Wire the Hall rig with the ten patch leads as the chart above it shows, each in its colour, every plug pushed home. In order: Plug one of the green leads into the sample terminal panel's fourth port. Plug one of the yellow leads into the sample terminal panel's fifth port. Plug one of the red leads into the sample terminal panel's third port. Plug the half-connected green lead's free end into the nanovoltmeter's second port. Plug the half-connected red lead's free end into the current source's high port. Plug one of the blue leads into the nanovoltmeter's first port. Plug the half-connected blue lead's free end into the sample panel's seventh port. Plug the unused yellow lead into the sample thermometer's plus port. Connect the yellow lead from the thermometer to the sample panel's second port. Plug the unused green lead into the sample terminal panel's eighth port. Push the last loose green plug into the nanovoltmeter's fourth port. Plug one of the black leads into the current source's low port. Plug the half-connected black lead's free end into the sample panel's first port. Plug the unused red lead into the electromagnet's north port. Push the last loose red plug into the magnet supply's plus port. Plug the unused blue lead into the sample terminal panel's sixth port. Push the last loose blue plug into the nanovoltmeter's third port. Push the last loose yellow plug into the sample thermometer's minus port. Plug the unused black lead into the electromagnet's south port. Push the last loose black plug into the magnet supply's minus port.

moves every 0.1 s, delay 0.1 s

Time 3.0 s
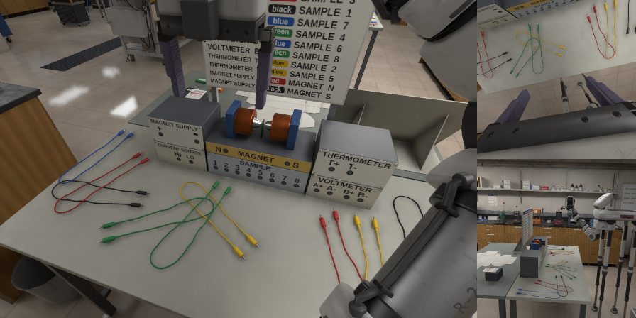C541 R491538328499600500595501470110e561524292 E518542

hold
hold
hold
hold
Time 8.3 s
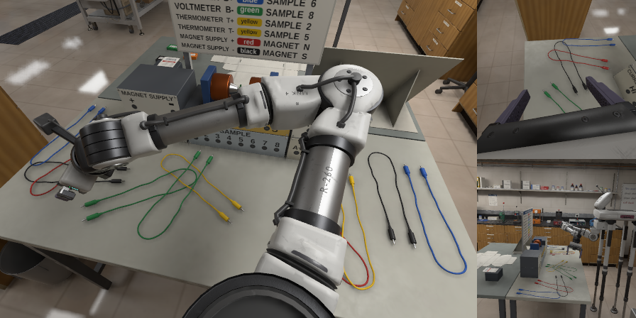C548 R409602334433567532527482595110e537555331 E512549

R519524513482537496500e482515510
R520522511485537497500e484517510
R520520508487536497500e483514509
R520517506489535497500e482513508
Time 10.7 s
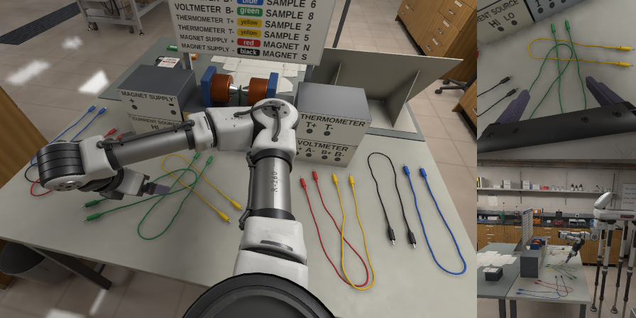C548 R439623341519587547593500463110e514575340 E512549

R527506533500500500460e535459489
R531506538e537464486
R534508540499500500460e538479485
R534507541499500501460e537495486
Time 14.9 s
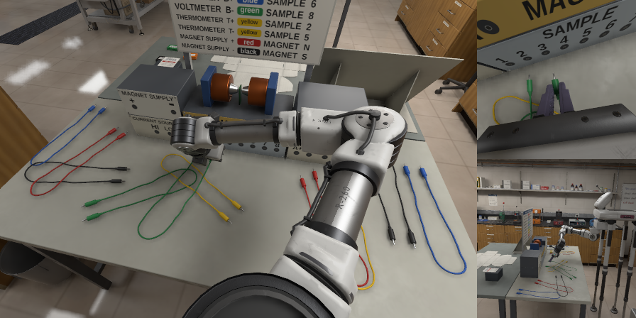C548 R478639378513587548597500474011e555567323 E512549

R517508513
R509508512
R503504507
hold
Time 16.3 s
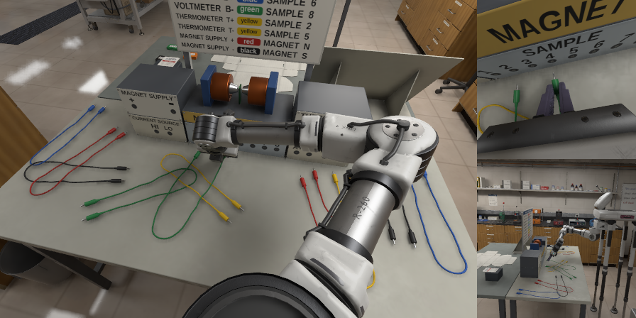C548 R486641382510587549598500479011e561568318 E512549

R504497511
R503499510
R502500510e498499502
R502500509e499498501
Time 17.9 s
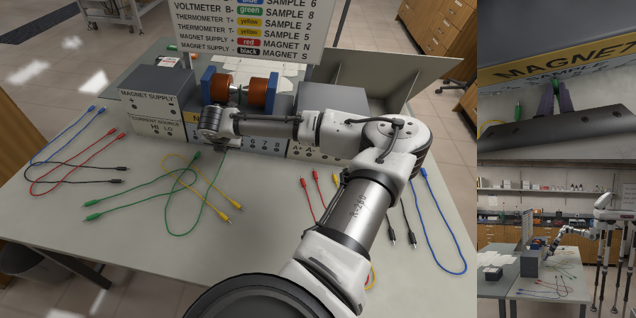C548 R489640391511586550598500479011e560569319 E512549

hold
hold
hold
hold
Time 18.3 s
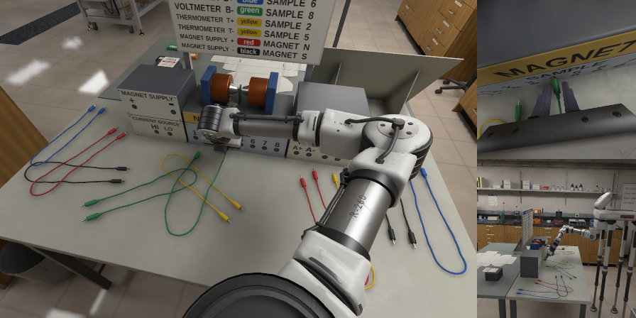C548 R489640391511586550598500479022e560569319 E512549

hold
R498488491
R497478483500497500500e506484492
R496478482500486500500e513484485
R496488487500474500500e521490478
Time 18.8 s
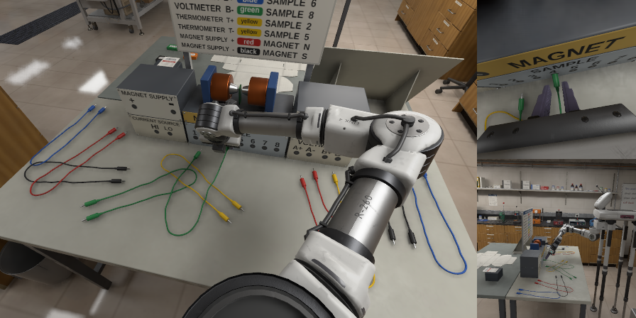C548 R488634386509586550598500482022e561566318 E512549

R497495489499467500500e525496474
R497497489499466500500e524498474
R497498486500465500500e522499474
R497499483500465500500e518498476
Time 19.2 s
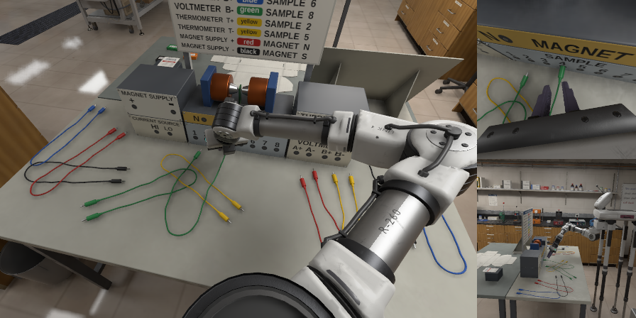C548 R486632382487586549596500526022e569563309 E512549

R498499482500465500500e516502478
R498499483499465500500e513505482
R498500486499465500500
R498501487499465500500
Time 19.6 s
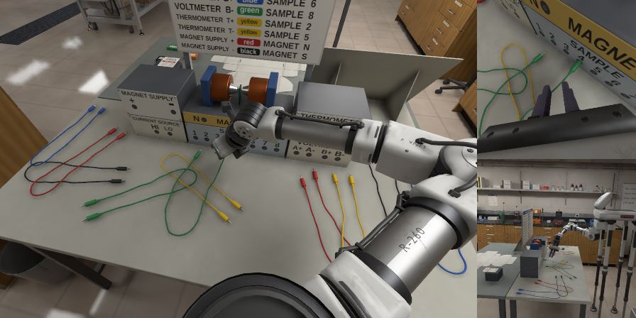C548 R486631375465586537573500568022e576563300 E512549

R498501487500465500500
R499500486500465500500
R499500486500465499500e499520504
R499500486500465499500
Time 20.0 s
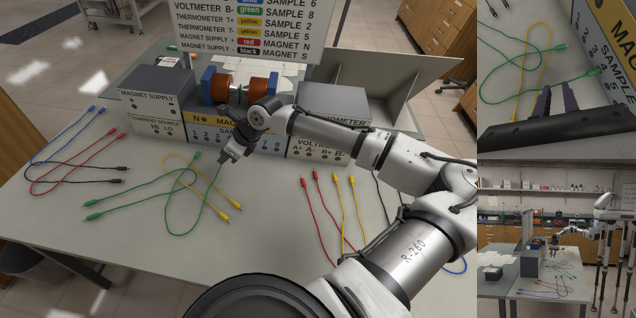C548 R485631370452586517533500594022e578571298 E512549

R500501485500465500500
R501501484499465500500
R502500485499465499500e490506515
R502500485500465499500e488502517
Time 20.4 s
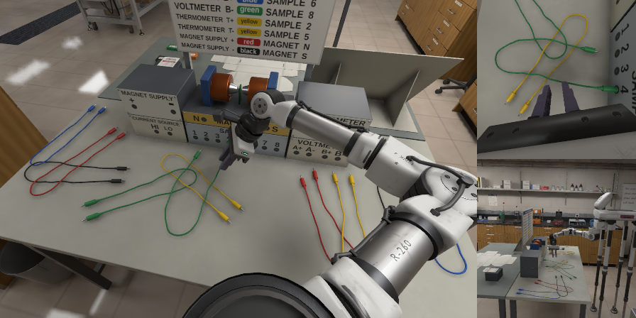C548 R485631363450586492485500599022e576579301 E512549

R503500485500465500500e488502516
R503500484500465500500e488504515
R503501485500466500500e486501517
R504502486500466499500e484500519
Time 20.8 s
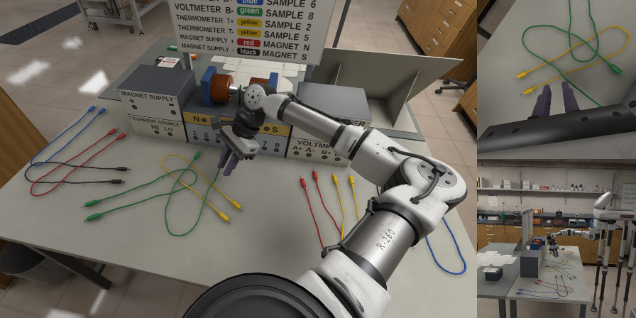C548 R486632357459586470441499580022e572581307 E512549

R505502487499466499500e484500518
R505500487500465499500e484499517
R505500488500465500500e484498516
R505502488500465500500e486495514
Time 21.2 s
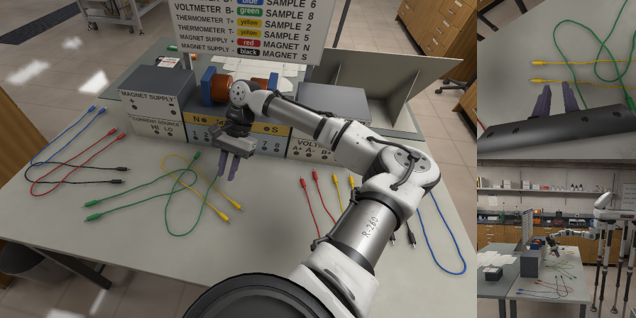C548 R488632352478587455410500544022e566580314 E512549

R505502489499466500500
R506503488500466499500
R506502488500466499500
R506503489500465500500
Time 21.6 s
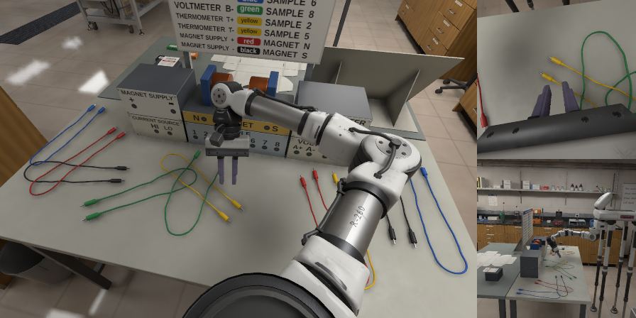C548 R490632347501587450400500497022e560579319 E512549

R505504490499465500500
R505505491500466500500
R505504491500468500500
R504504493500472500500
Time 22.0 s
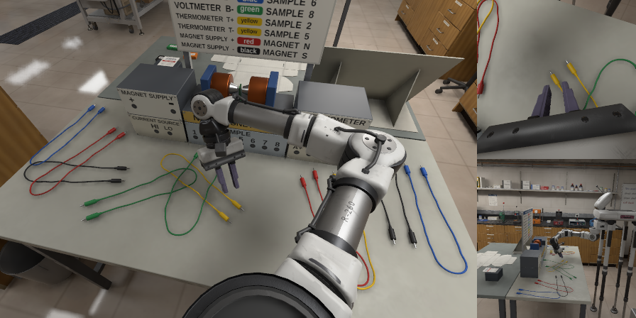C548 R493634343524587457413500451022e556579322 E512549

R503503495500478500500
R502502497500485499500
R501501499500492500500
R500501499500497500500
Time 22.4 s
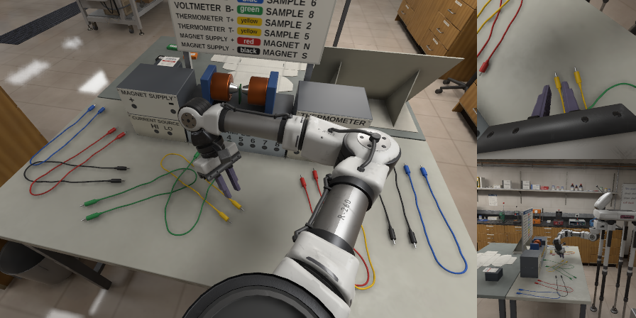C548 R494635341536587465430500429022e555580324 E512549

R500500500
R500500500
hold
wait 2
R502511498e501495501
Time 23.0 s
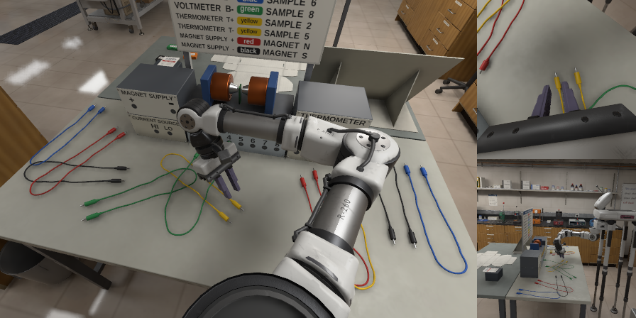C548 R494635341536587465431500428022e555580324 E512549

R504521496500499500500e501490500
R505525496e500489500
R504521496500499500500e500487500
R503516498e498488501
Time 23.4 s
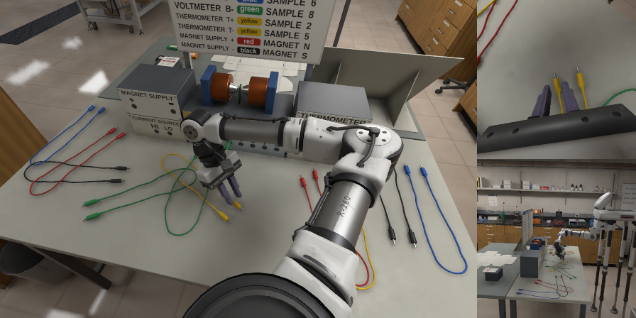C548 R495643340536587466431500427022e555577324 E512549

R501511499e498490501
hold
hold
hold
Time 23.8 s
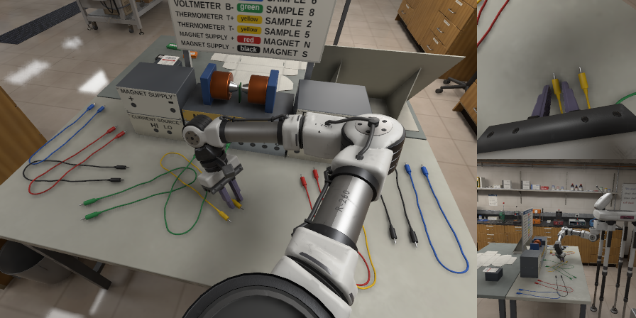C548 R496645339537587466432500427022e554572324 E512549

R500500500500500500478
R500501500e499496501
Re498491501
hold
hold
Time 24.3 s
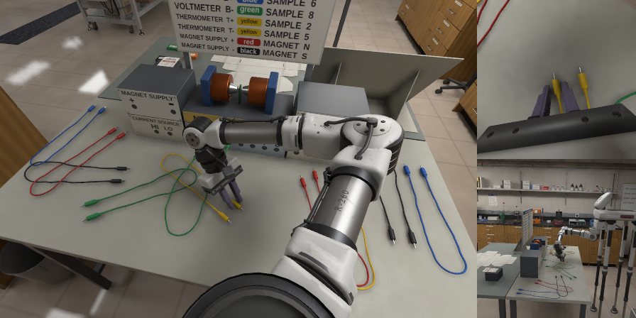C548 R495647339536587466432500427016e553572324 E512549

hold
hold
hold
R498496500500509500500
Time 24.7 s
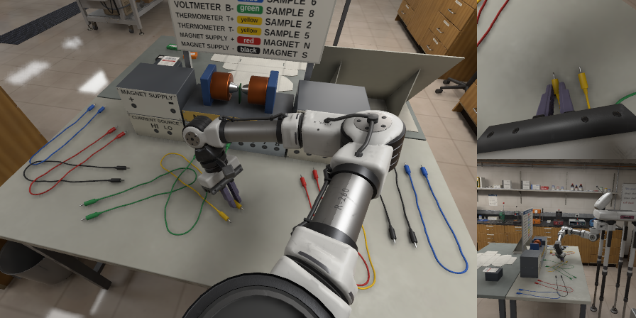C548 R496646339536587466432500427011e553570324 E512549

R497493499500519500500
R496489499500528500500e510500493
R495488499500532500500e512498491
R494488500500535500500e514498489
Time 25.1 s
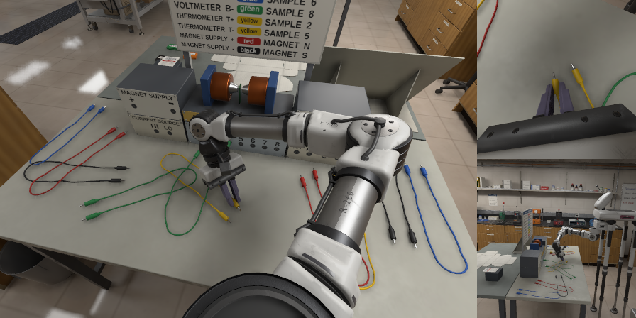C548 R494644339526587457414500449011e555571323 E512549

R494489500500535500500e517498486
R495489500500535501500e518497484
R495488501500534500500e517497484
R495486501500535500500e518497482
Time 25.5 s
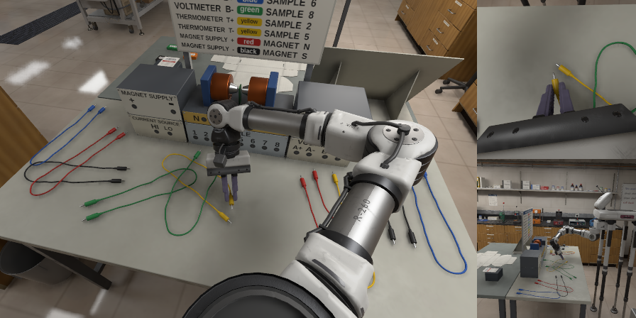C548 R492639339502587450400500495011e561570318 E512549

R494484503500535500500e520493479
R495485507500535501500e517491480
R496488512500534500500
R497493514500534500500
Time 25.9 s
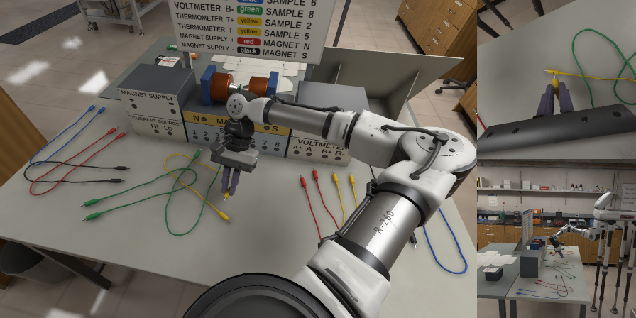C548 R490633341479586454410500543011e569567310 E512549

R497496513501534500500e515495480
R498499512501535501500e515495479
R498499513501535500500e514493479
R499499513500535500500e512492480
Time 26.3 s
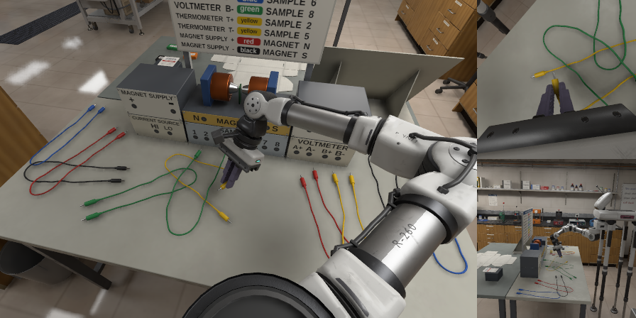C548 R489632347460587470440500580011e574566303 E512549

R499499514500535500500e510487480
R500499515500535501500e507483482
R500500516501534500500
R501500517501534500500
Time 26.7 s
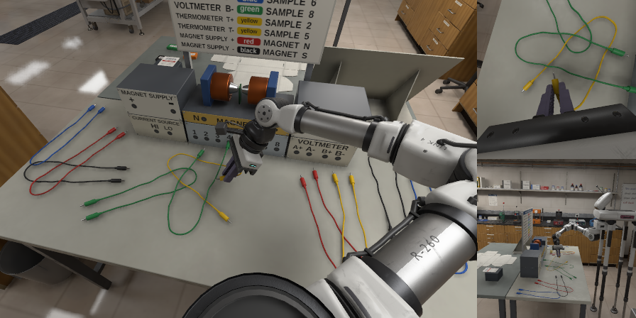C548 R488631353450586492484500599011e578561295 E512549

R501499518501535500500e498473490
R503499518500535500500e496474493
R503500517500535500500e497485496
R503500516500534501500e500497497
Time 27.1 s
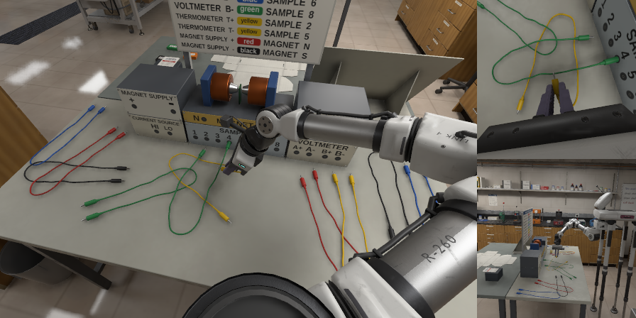C548 R489631360453587516532500595011e578551291 E512549

R503500515501535501500e502505499
R503500515501535500500e500505504
R503500514501536500500
R504500513500535500500
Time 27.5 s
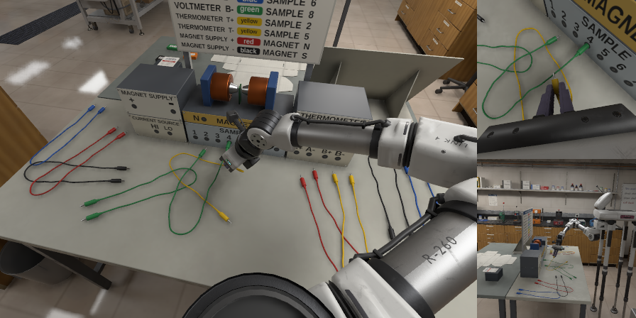C548 R490631366465586536572500570011e578552291 E512549

R505501512500535500500
R505502514500535500500e487501522
R506505516501536500500e485505526
R506508513501536500500e483507528
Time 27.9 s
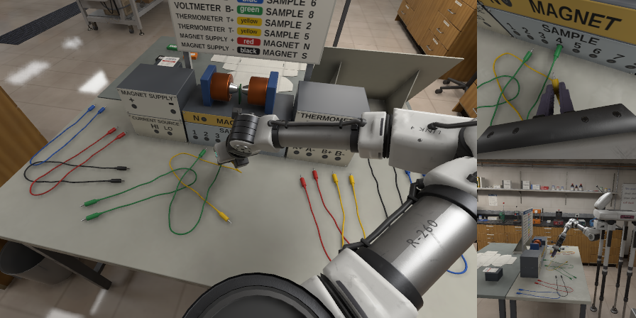C548 R492632371486587548596500528011e574551298 E512549

R506511509500534500500e482510528
R506513510500528500500e483511525
R505514513500520500500e485511521
R504513515500511500500
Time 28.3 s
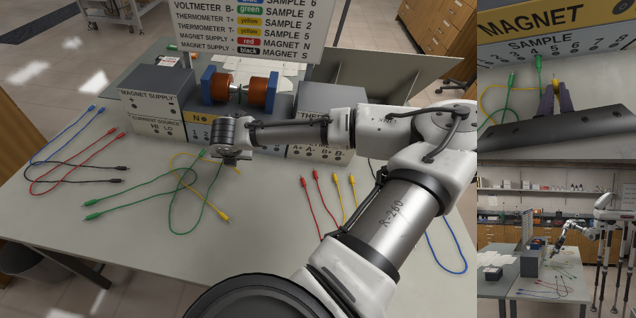C548 R495637375507587550599500486011e567554308 E512549

R504510514
R503505509
hold
hold
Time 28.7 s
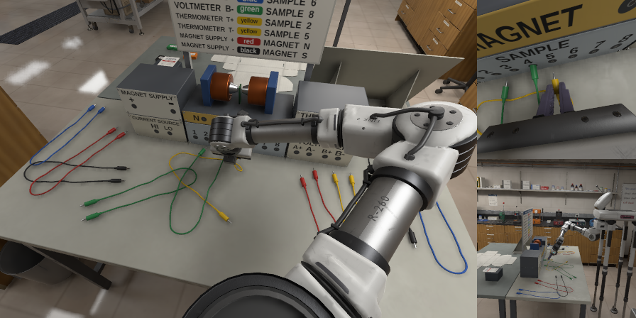C548 R496640380511587549598500479011e565558312 E512549

hold
hold
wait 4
R502499505501500500500
R505499510502501500500
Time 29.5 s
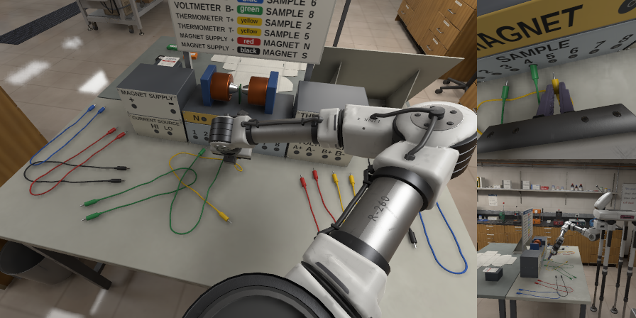C548 R496640380510587549598500479011e565557312 E512549

R505499512
R504499511
R502499509
R502500509
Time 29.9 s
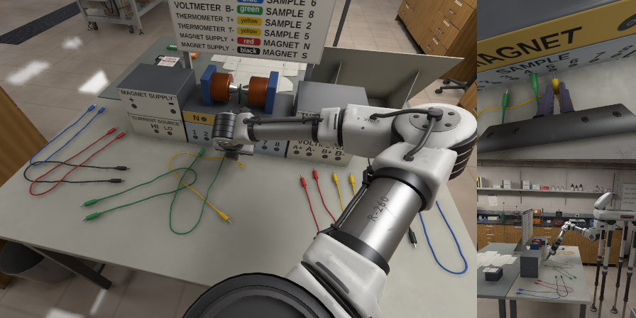C548 R498639385511586550598500479011e565558312 E512549

R502500509e496498503
R502500510
R503500513
R503501514
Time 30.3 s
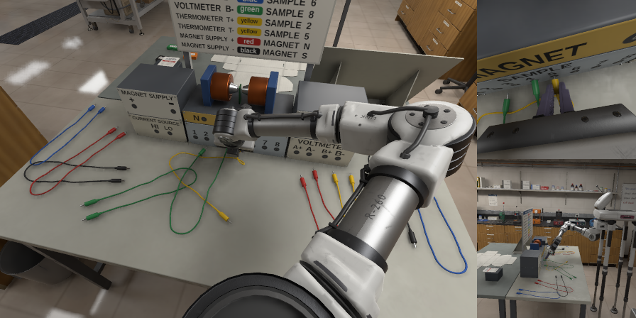C548 R498640388511586550598500479012e564558314 E512549

R503500513
hold
R501500504
R501500500
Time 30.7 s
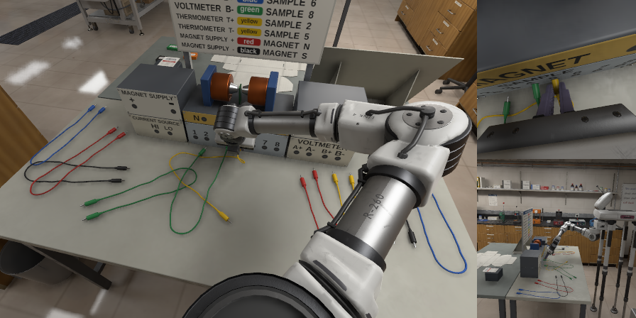C548 R498640389511587548598500479012e563559314 E512549

R500500499
R500500499501500500511
hold
hold
hold
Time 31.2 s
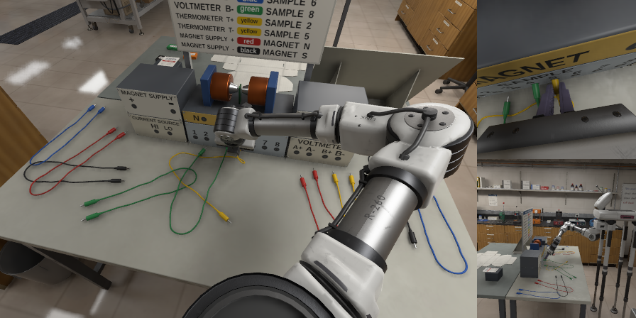C548 R498640389510586550598500479012e564559313 E512549

hold
hold
hold
hold
R501488493
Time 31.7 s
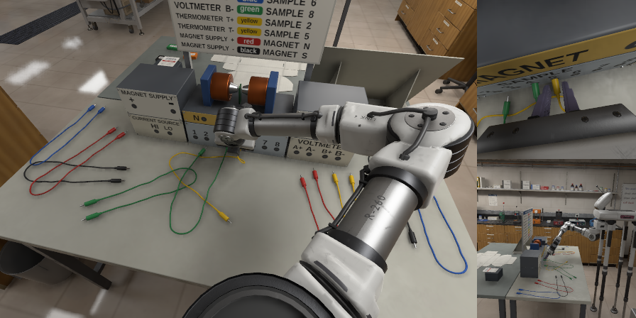C548 R498640389511586550598500479023e564559313 E512549

R504477484500499500500e507481486
R519476476500497500500e518477471
R534485471500494500500e529482456
R545493471499492500500e534488446
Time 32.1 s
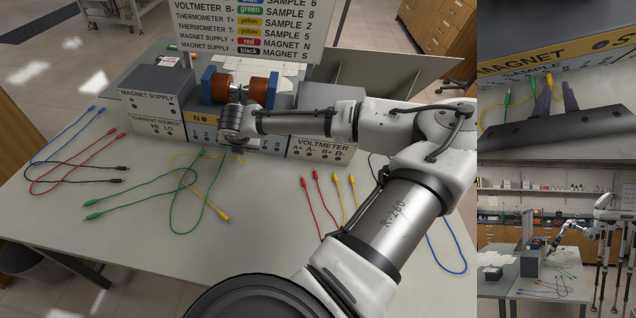C548 R503632382509586550598500481023e567553308 E512549

R547497471499491500500e536502441
R548500471499490500500e535512437
R548501471499490500500
R549503471499491500500
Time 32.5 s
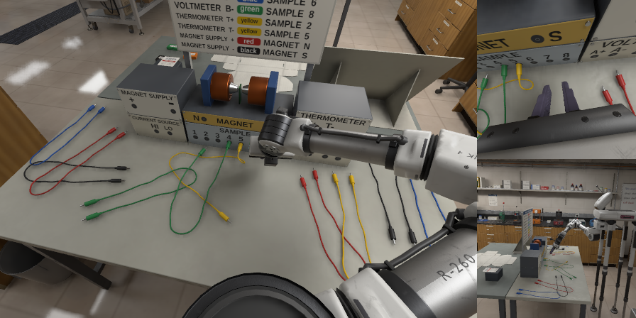C548 R522631370503586551600500494023e582553285 E512549

R547505472499491500500
R543507474500492500500e508497445
R538509478500493500500
R529509483499495500500
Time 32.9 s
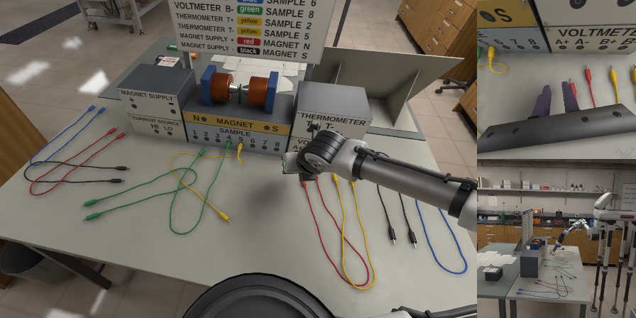C548 R540633359497586551600500506023e588553260 E512549

R520507489499497500500
R510504494
R503502497500499500500
hold
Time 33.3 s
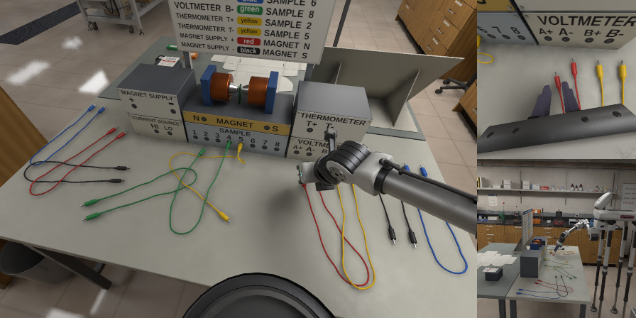C548 R547635355495586550599500510023e589553250 E512549

R500500500
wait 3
R500511504500501500500
R500521507e503513513
R499525509
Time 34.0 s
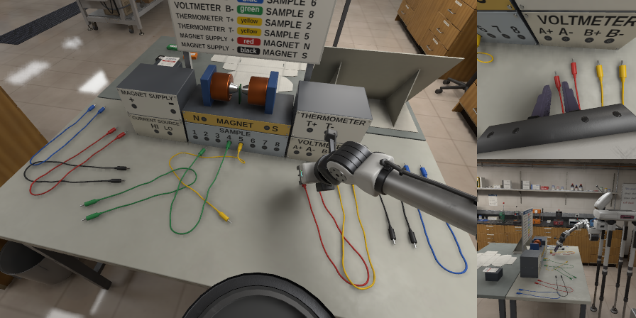C548 R547636356495586550599500511023e589554251 E512549

R500521507
R500516504
R500510502
R500505500
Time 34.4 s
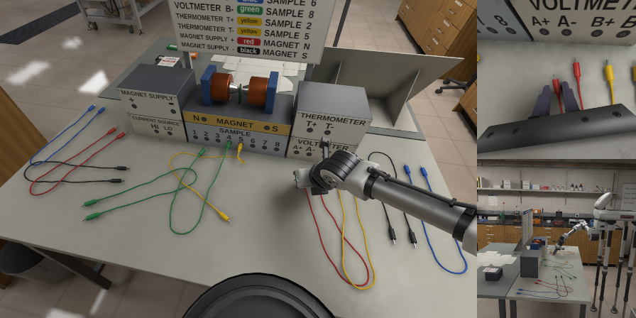C548 R547645358494586550599500510023e590561255 E512549

hold
hold
R500500500500500500478
hold
hold
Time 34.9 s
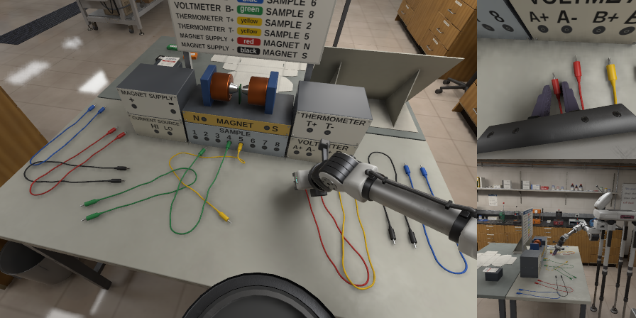C548 R547647358495586550599500510023e590562255 E512549

hold
hold
hold
hold
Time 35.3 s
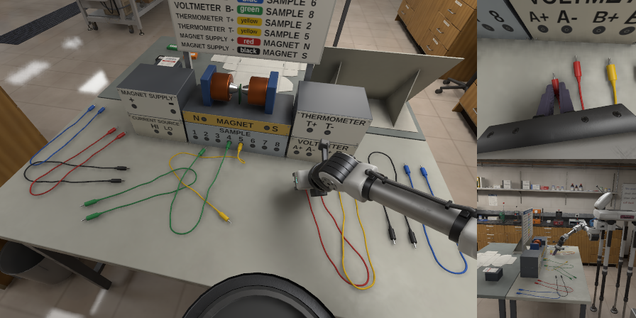C548 R547647358495586550599500510011e590562256 E512549

hold
R498485498500502500500
R494470497500504500500e496479496
R479464501500506499500e495475508
R463470508500506500500e494483526
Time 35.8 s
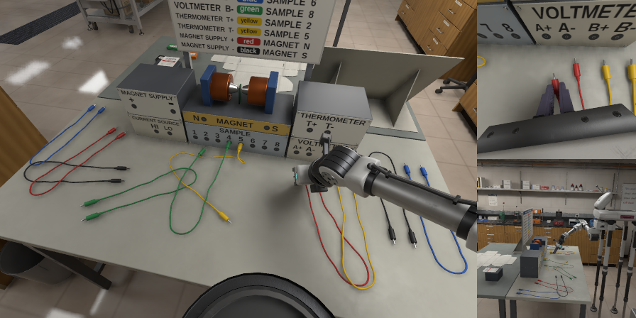C548 R546639358497586550600500506011e590558255 E512549

R450479514500506500500e493492543
R446488516500505500500e491498552
R443494516501506500500e487503559
R443497517501506500500e482505562
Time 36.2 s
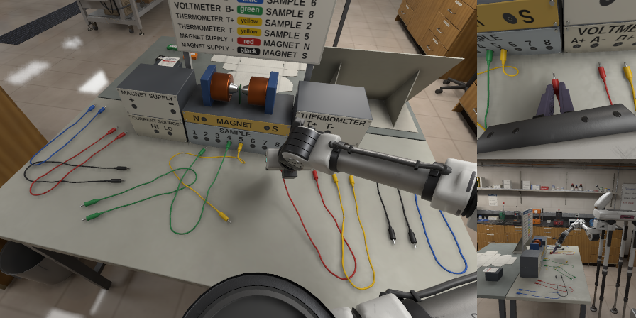C548 R526632363501587550600500499011e587554269 E512549

R443498517501506500500e475505564
R444500518501506500500e470505563
R444501517501507500500e465506562
R444504517500507500500e461507559
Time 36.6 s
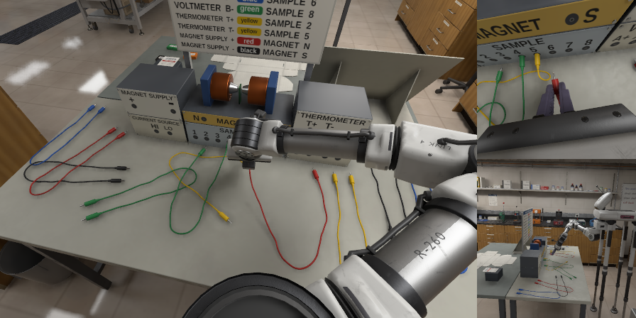C548 R503631370506586551599500489011e577555294 E512549

R444507516500506500500e457509555
R447511517500505500500e456514549
R457514520501504500500e461515539
R471517523501503500500e469515528
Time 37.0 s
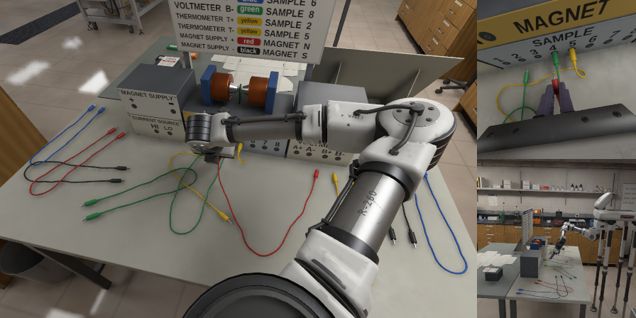C548 R481634376510586550598500481011e560559317 E512549

R486515522e481512516
R496511517e492508507
R501505510
hold
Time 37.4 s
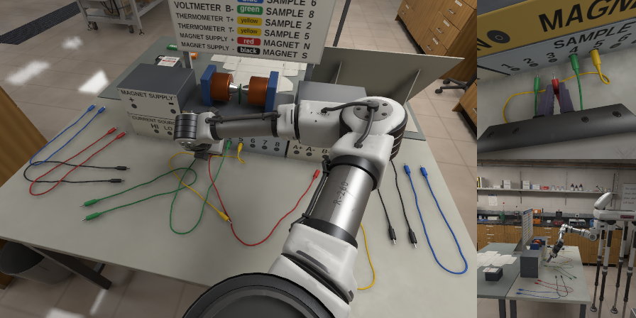C548 R476640384511586550598500479011e551564325 E512549

hold
hold
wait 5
R503499504
R506498508
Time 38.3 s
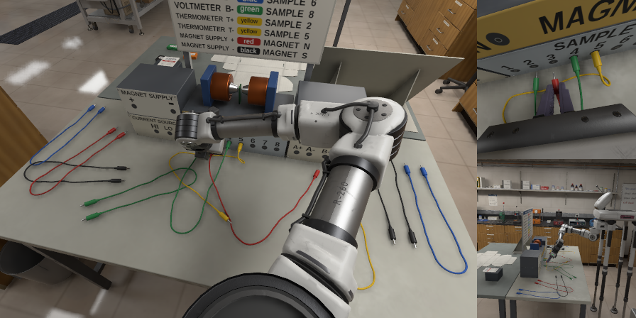C548 R476640385511586550598500479011e551564325 E512549

R506499510
R503500510
R502500509
R502500509
